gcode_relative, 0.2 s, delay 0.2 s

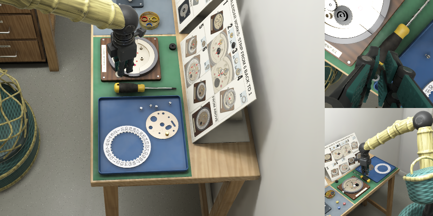R 656 -371 116, 0 1 -100, 23 -97 -1, 11. Camera 476 -1299 1396, 18 50 -85, 97 -23 7

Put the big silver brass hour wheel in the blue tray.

G91 G1 X-16.3 Y-27.3 Z-22.1 A0.1 B0.0 C-7.4 S0.0
